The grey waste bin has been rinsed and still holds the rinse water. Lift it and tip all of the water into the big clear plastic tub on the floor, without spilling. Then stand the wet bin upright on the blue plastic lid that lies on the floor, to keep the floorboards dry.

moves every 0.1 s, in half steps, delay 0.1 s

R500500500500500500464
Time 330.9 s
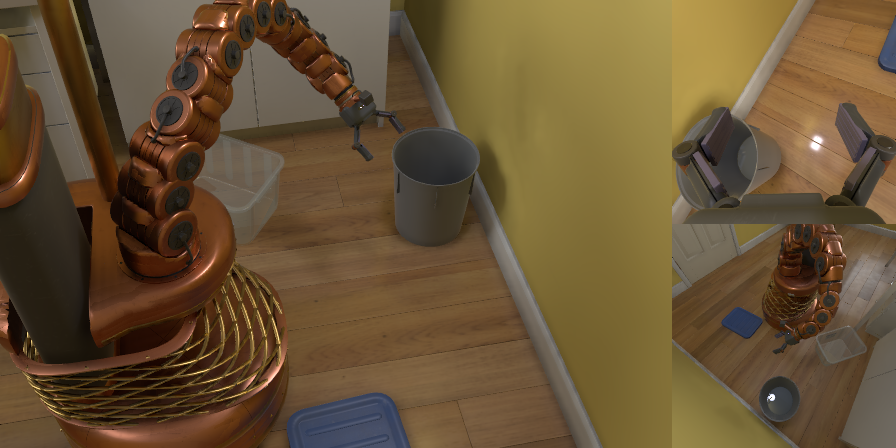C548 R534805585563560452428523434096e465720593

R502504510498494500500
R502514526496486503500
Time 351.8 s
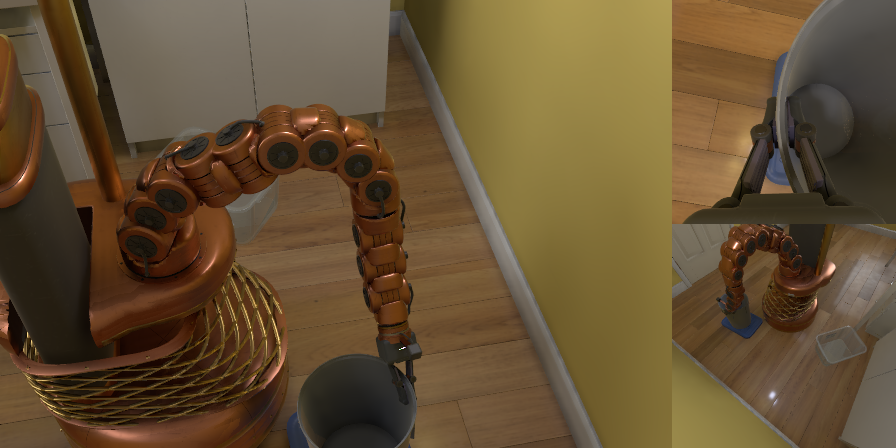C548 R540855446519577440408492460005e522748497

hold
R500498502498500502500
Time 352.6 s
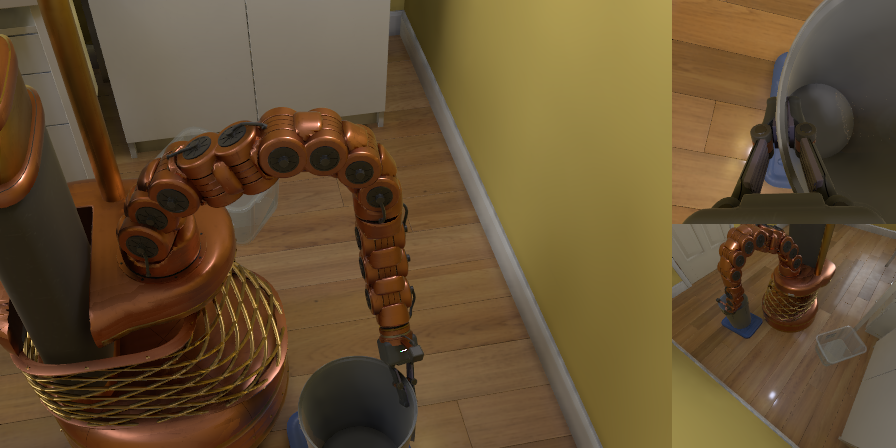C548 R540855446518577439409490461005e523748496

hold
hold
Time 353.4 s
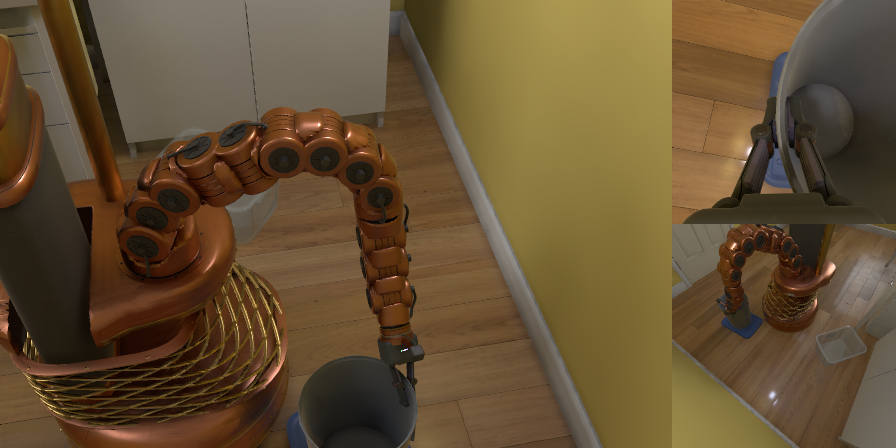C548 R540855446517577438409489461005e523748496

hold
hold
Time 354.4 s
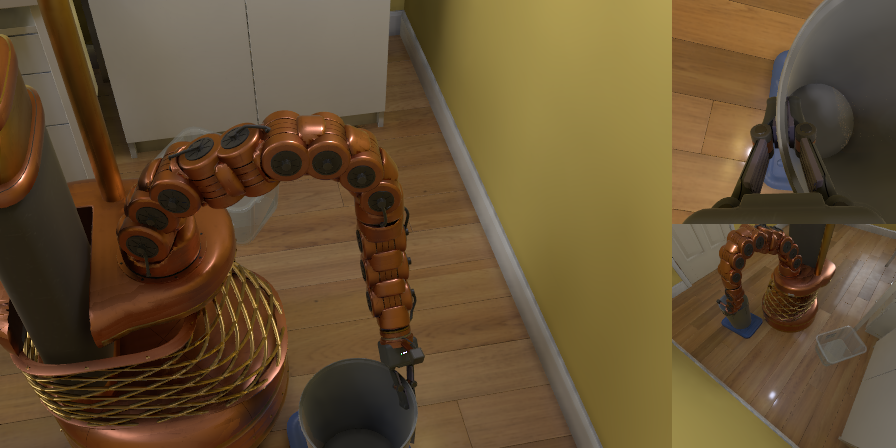C548 R540858446517577438409489461005e523751496

R498510500
R500510502
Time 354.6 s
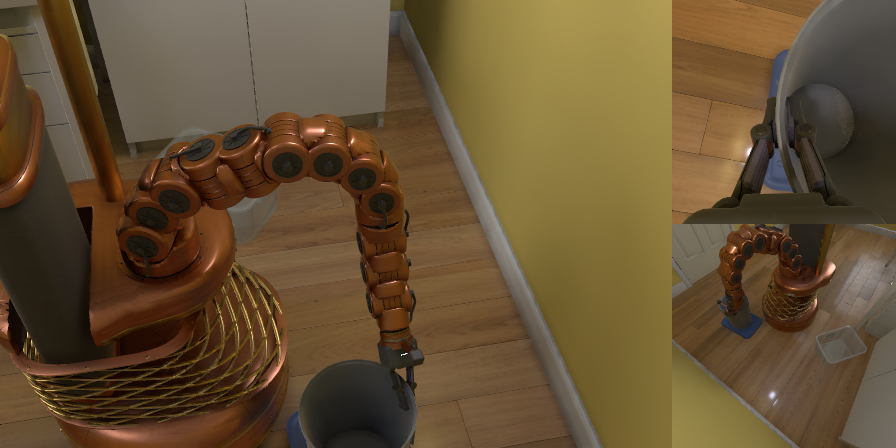C548 R540859446517577438409489461005e524752496

R500498500498500502500
R498498500500500502500
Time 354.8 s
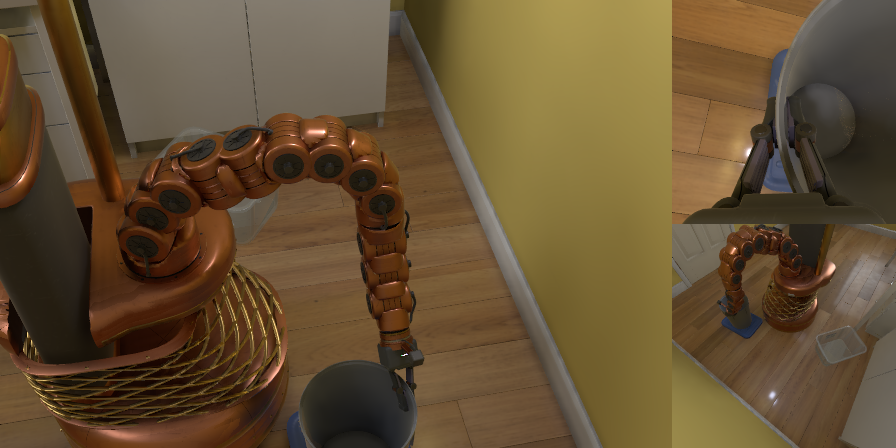C548 R540860446517577438409489461005e524753496

hold
hold
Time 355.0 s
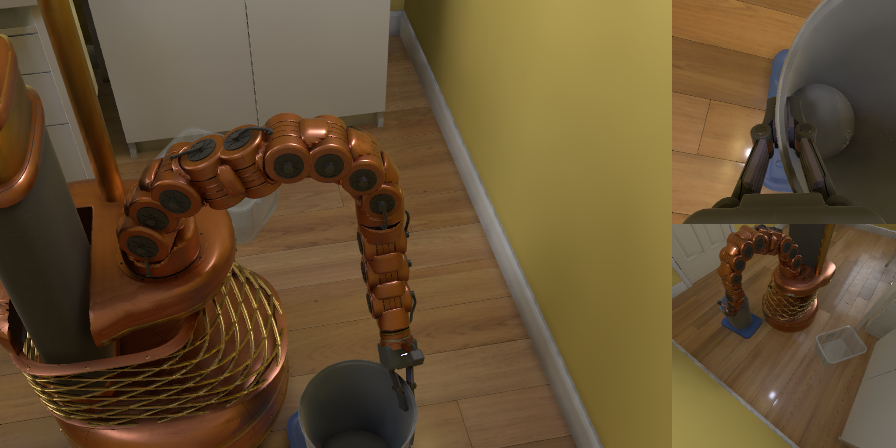C548 R540860446517577438409488461005e524752496

hold
hold
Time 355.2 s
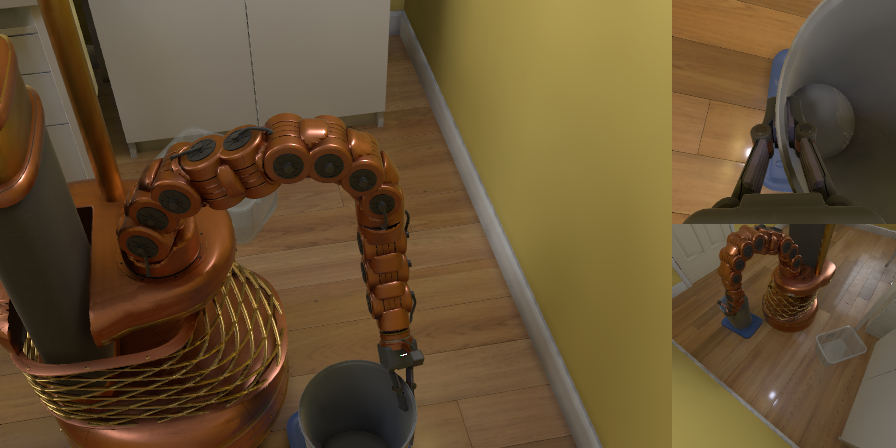C548 R540860446517577438409488461005e524752496

hold
hold
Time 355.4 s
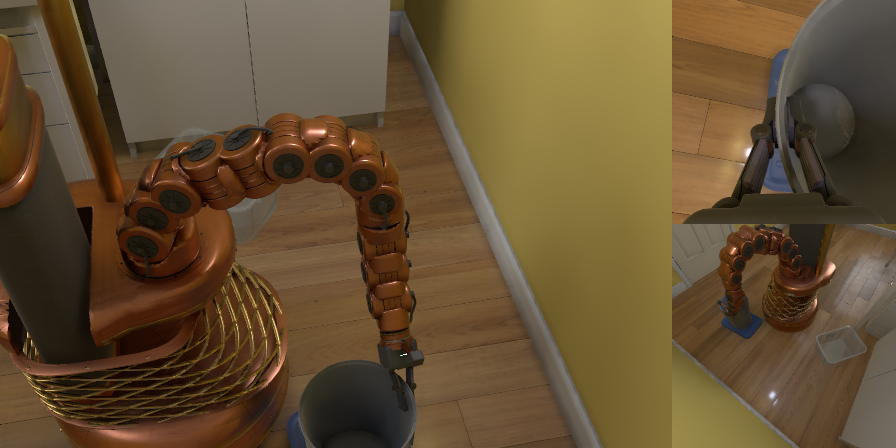C548 R540860446517577438409488461005e524752496

R500500500502500498540
R500500500502500498540
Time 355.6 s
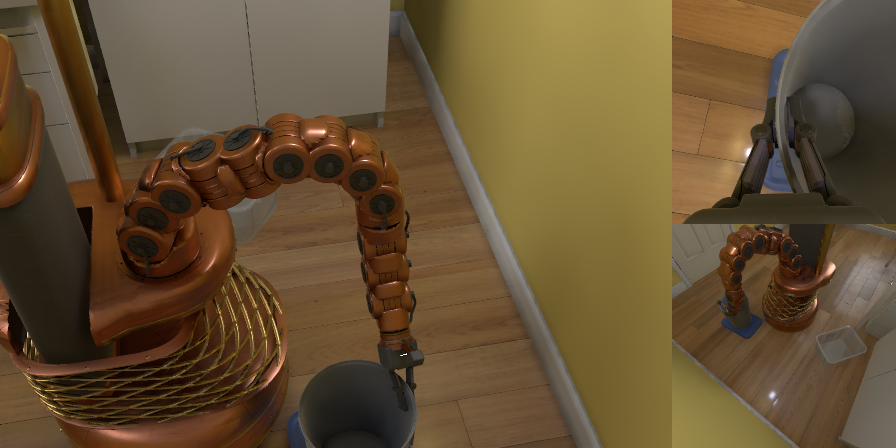C548 R540860446517577438409488461005e524752496

R500500500500498500540
R500500500500500500540
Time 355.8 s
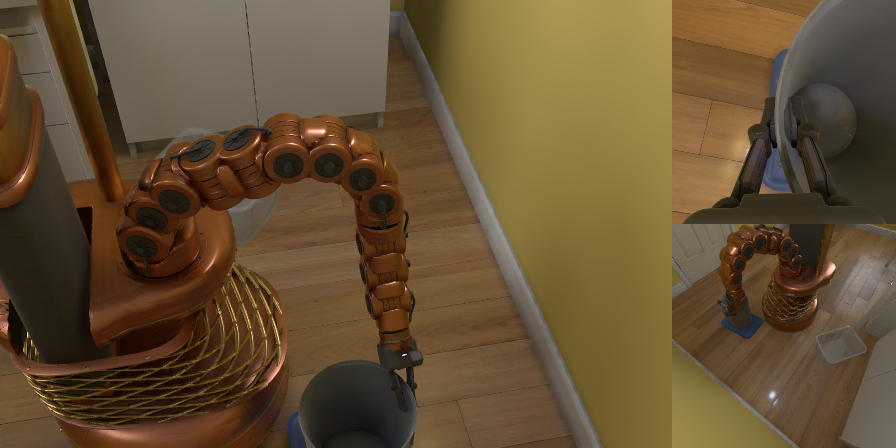C548 R540860446518577438409490461012e524752496

R498500500500500500539
hold
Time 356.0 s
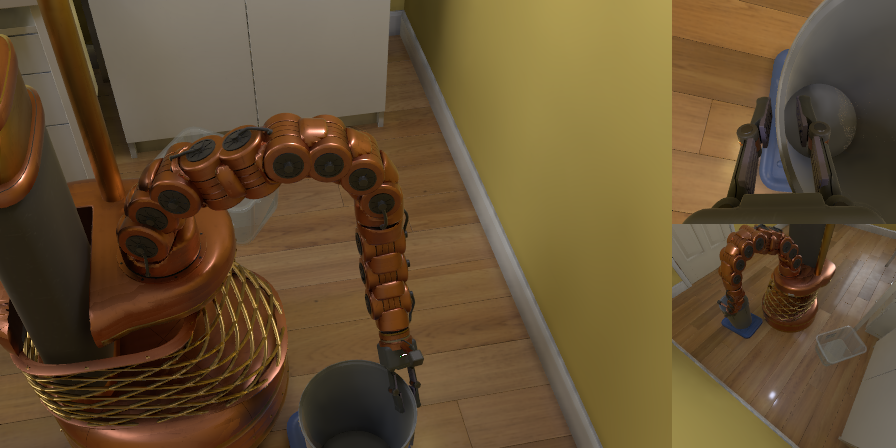C548 R540860446518577438409490460029e523752496

hold
hold
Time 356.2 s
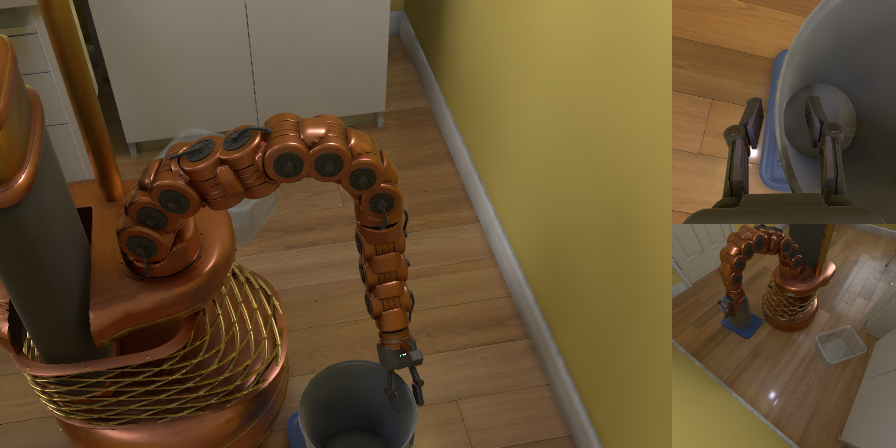C548 R540860446518577438409490460047e523752496

hold
hold
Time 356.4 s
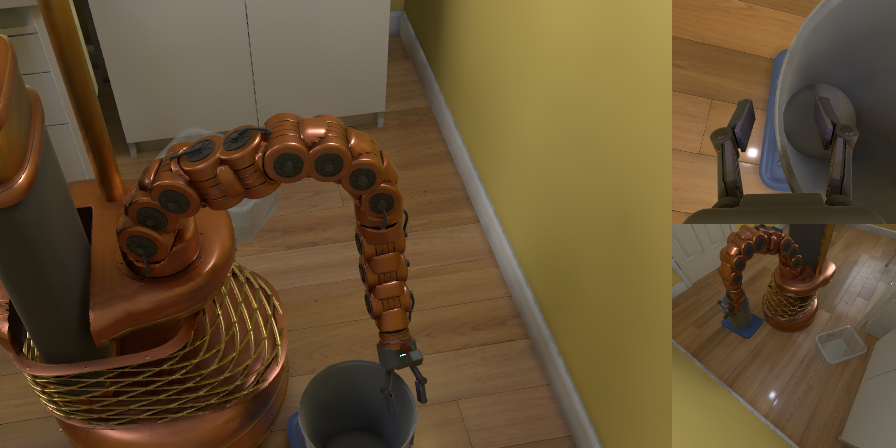C548 R540860446518577438409489460059e523752496

R499496504
R496480515
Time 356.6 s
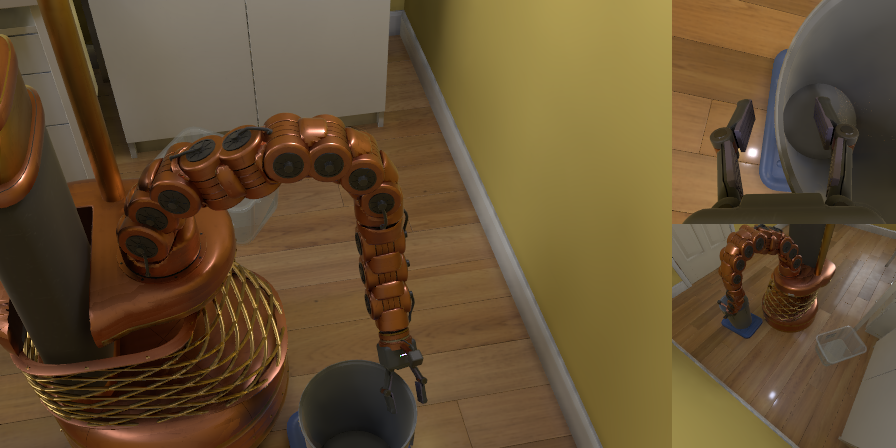C548 R540860446518577438409489460059e523752496

R492462528
R490448536
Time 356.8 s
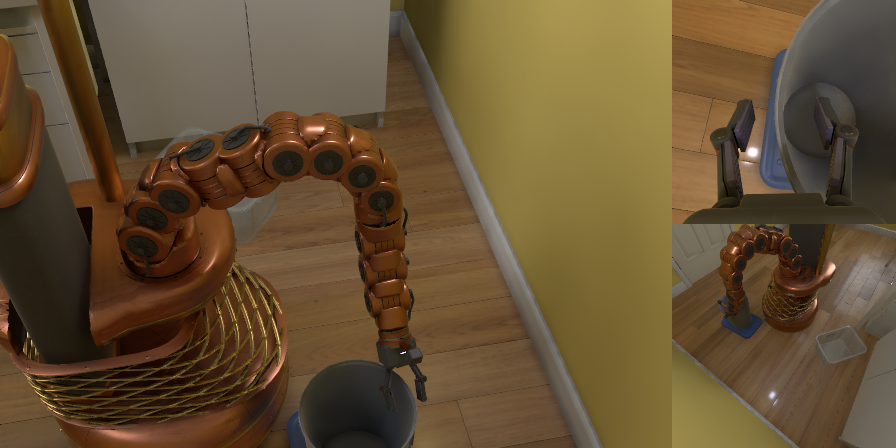C548 R540858447518577439409490460059e523751498

R489438542
R489428546
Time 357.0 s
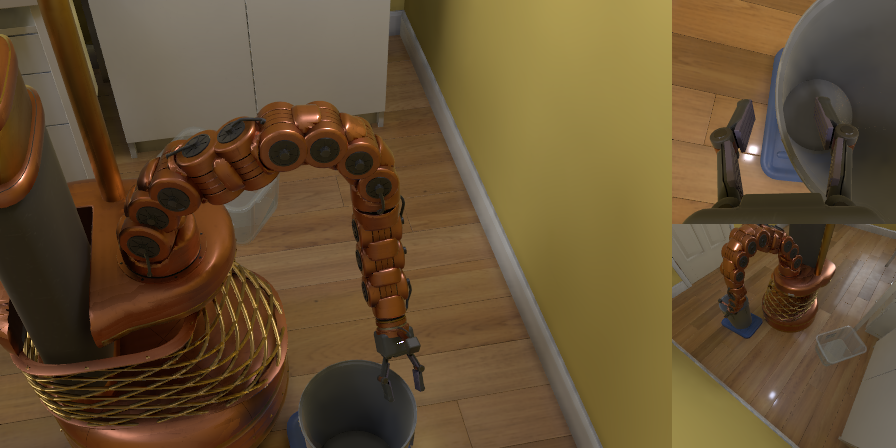C548 R538853451518577439409490460059e521746502

R487428545
R488432538
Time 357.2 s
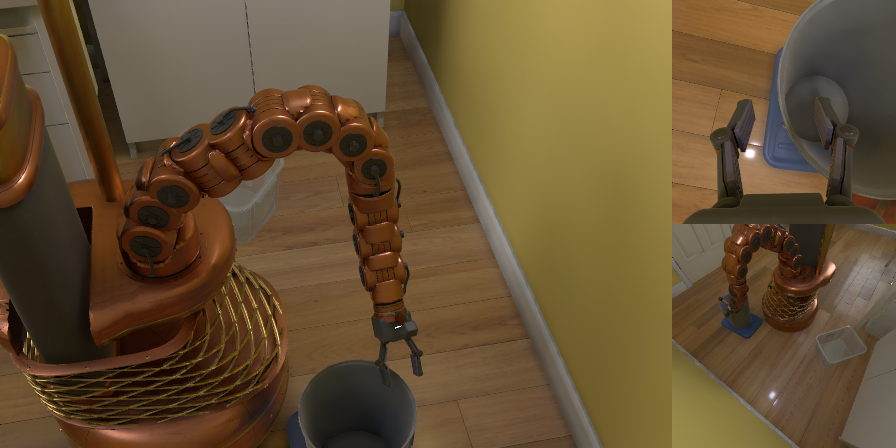C548 R537846456519577439409490460059e519739507

R491442532
R496450527
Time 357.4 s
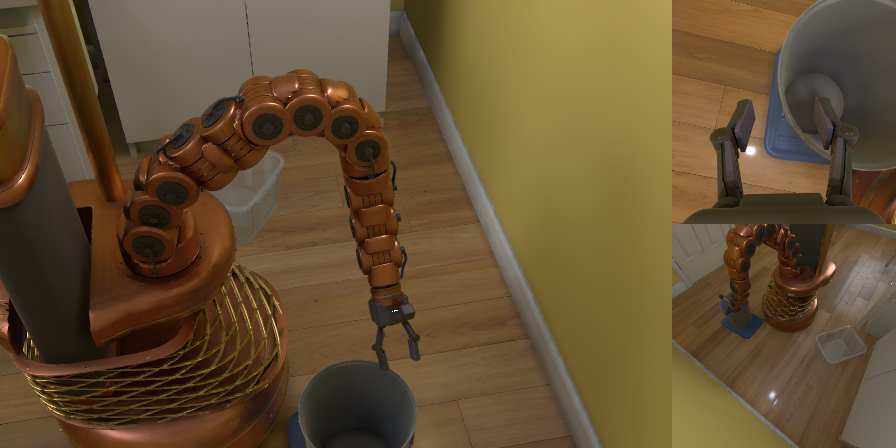C548 R535838460519577439409490460059e516731510

R495464521
R498482511
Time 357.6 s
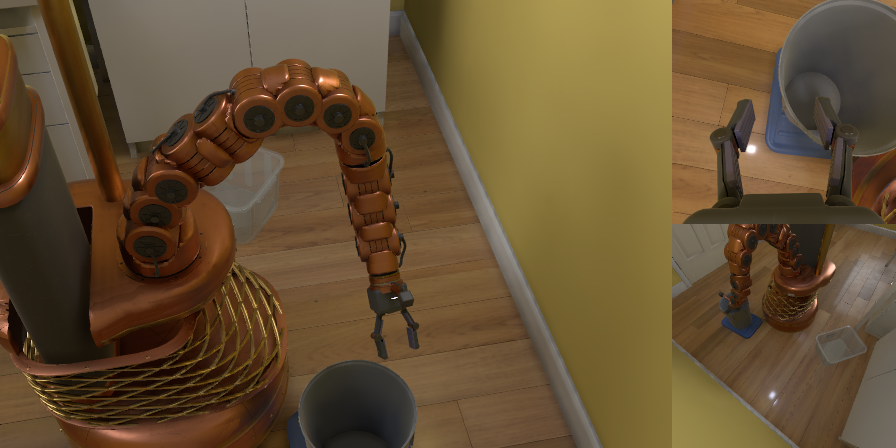C548 R535833463519577439409490460059e513726511

hold
hold
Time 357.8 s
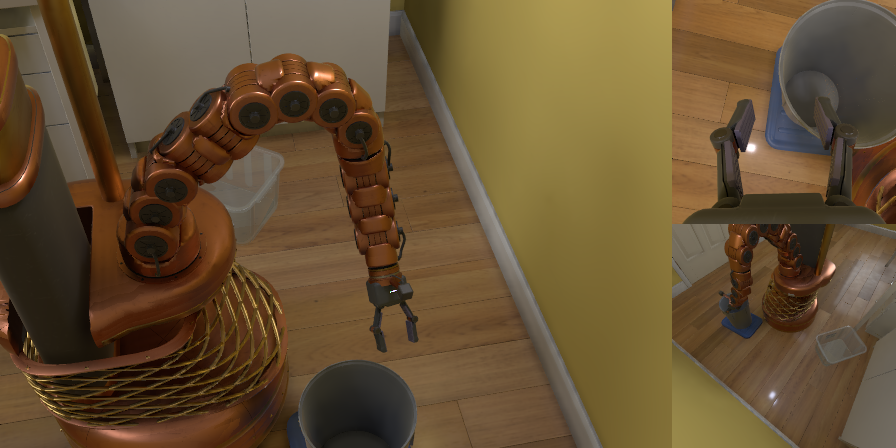C548 R535831465518577439409490460059e512724512

hold
hold
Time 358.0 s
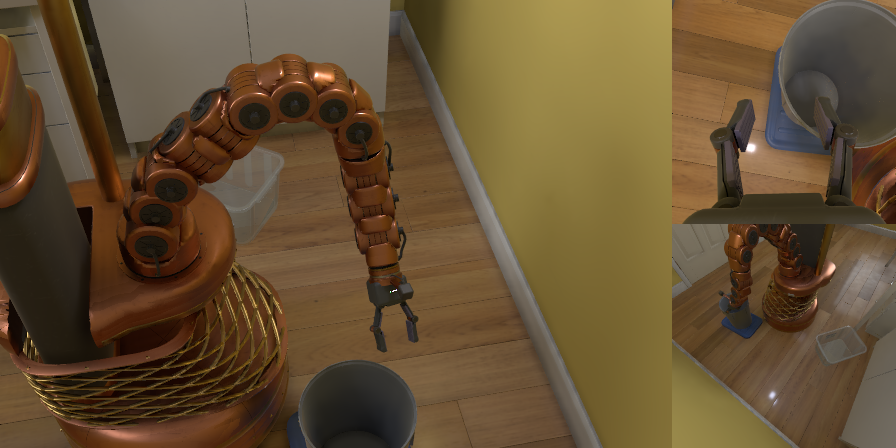C548 R535831465518577439409489460059e512724512

hold
hold
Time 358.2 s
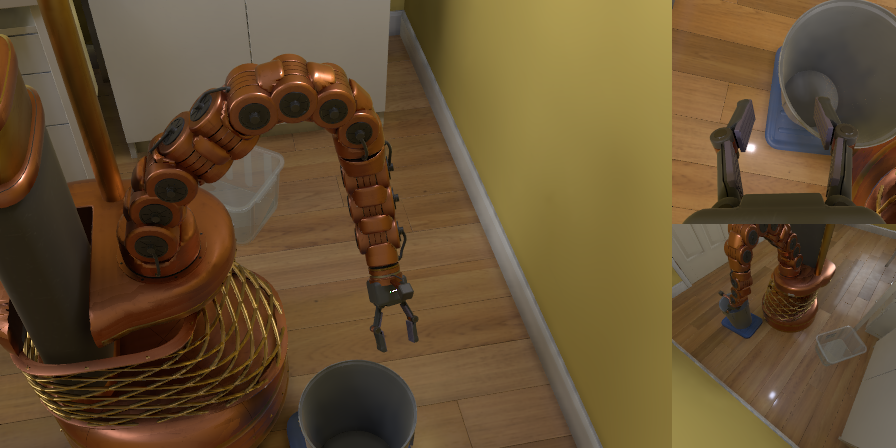C548 R535831465518577439409489460059e513724512

hold
hold
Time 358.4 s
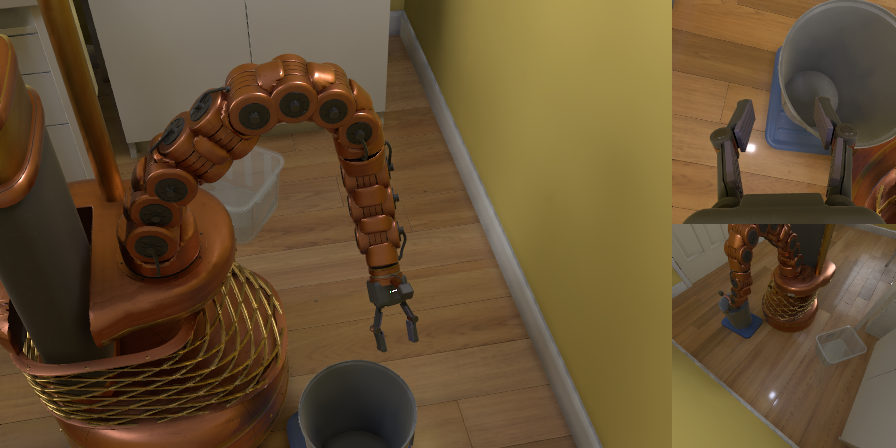C548 R535831465518577438409489460059e513724512

hold
hold
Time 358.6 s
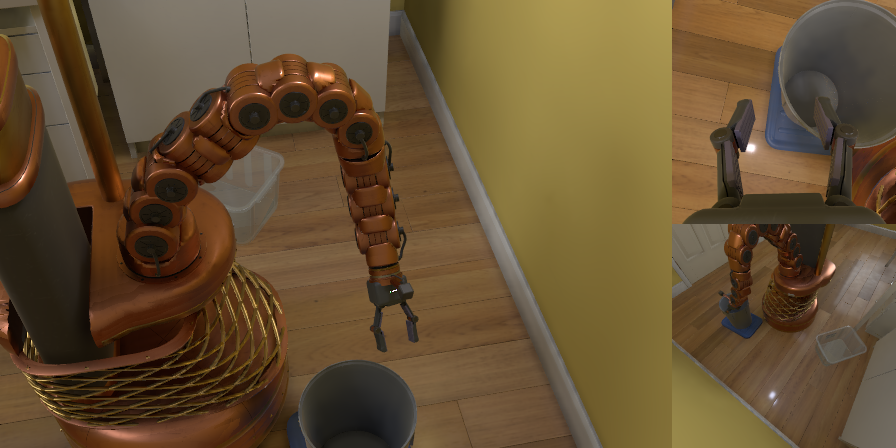C548 R535831465518577438409489460059e513724512

hold
hold
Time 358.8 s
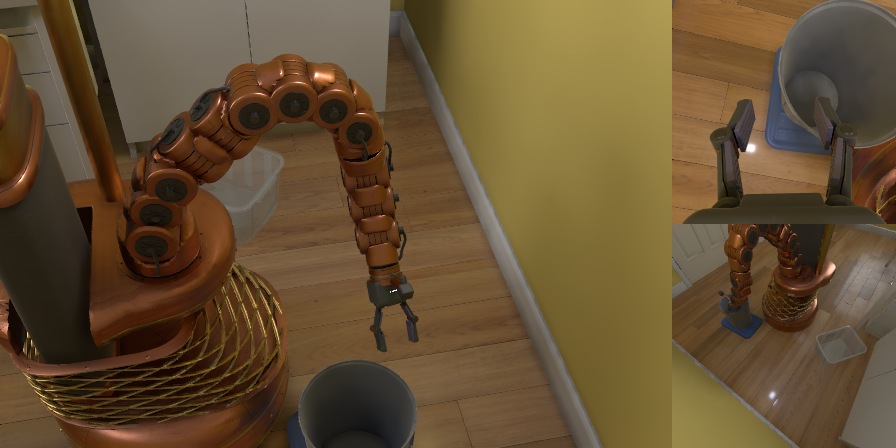C548 R535831465518577438409489460059e513724512

hold
hold
